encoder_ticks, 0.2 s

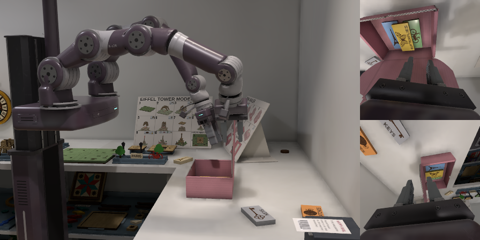R joints 7 57 17 42 -155 -67 70, 618 -172 981, 2 39 -92, -100 -3 -4, 36. L joints -14 33 35 80 -1 11 -2, 543 69 921, 34 -8 -94, 28 96 2, 36. Torso joints 760. Base. Camera 680 -1350 1208, -19 97 -15, 98 19 -2
2131,2701,2245,2521,285,1282,2845,36,1889,2419,2451,2964,2039,2172,2029,36,760,0,0,2048

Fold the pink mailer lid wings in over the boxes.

2131,2705,2243,2518,284,1281,2846,36,1928,2311,2555,3004,2089,2027,1858,36,760,0,0,2048
